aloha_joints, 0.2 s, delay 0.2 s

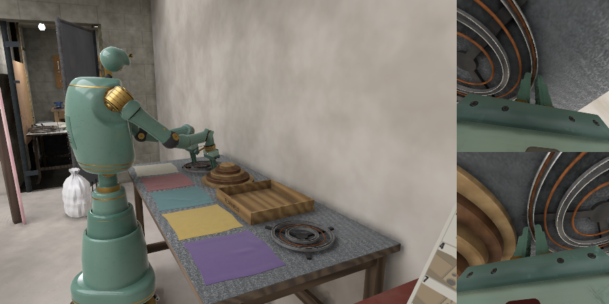R joints 49 3 -35 54 50 -97 51, 590 -123 25, 19 1 -98, -7 100 -1, 10. L joints 39 -6 -14 64 32 -106 54, 566 128 25, 19 2 -98, -8 100 0, 10. Torso joints 381. Base. Camera -234 -1781 540, 47 85 -22, 87 -49 -1
[0.677, -0.107, -0.249, 1.110, 0.566, -1.846, 0.937, 0.09, 0.851, 0.047, -0.615, 0.942, 0.873, -1.690, 0.898, 0.09, 0.381, 0.000, 0.000, 0.000]

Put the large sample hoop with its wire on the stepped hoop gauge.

[0.677, -0.121, -0.224, 1.159, 0.578, -1.916, 0.961, 0.00, 0.848, 0.053, -0.597, 0.998, 0.900, -1.762, 0.922, 0.00, 0.381, 0.000, 0.000, 0.000]
